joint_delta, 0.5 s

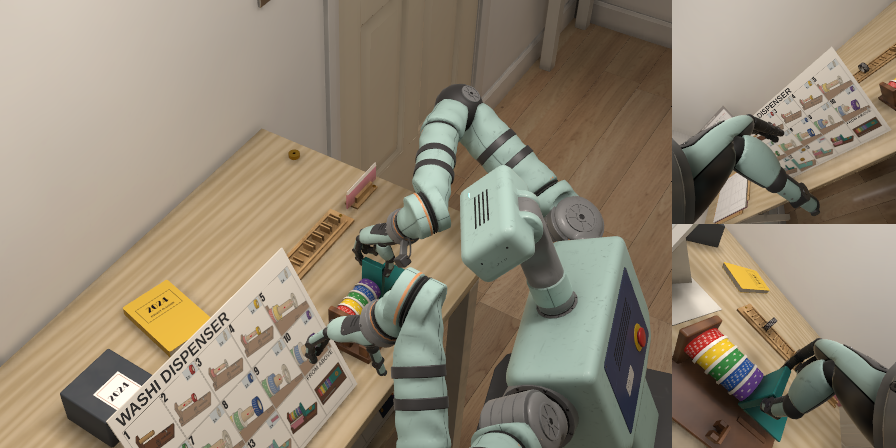R joints 133 59 -74 128 129 -127 156, 484 -77 112, 0 0 -100, 97 -25 0, 26, tips 13 12 104, 13 63 105, 5 38 53. L joints 166 102 -77 114 165 -141 104, 404 300 317, 0 0 -100, -100 0 0, 81, tips 13 10 103, 18 -89 104, 3 -90 105. Torso joints 60. Base. Camera 92 1209 1533, 24 -67 -70, -95 -32 -1

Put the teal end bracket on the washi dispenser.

R511478479488508490507485t501517497i502484497m500500500 L500499500500500500501500 B500500500
